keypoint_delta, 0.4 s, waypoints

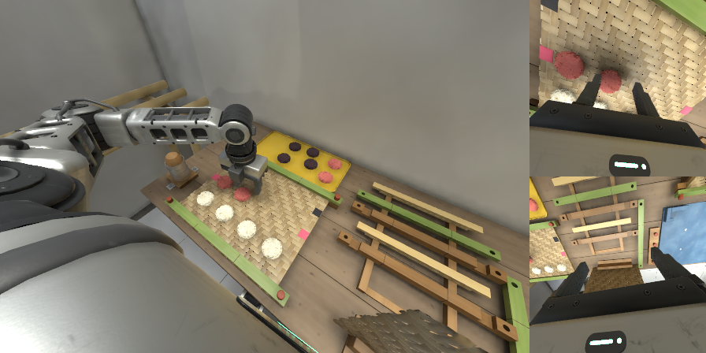R 404 125 78, 0 100 0, 85 0 -52, 110. L -49 399 317, 3 100 6, 90 0 -44, 56. Base. Head 31 49. Camera 1223, 0 75 66, 100 0 0

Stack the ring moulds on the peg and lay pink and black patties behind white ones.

R501501501499499499499499499 L655496553496500487499500494 B500500500 E500500
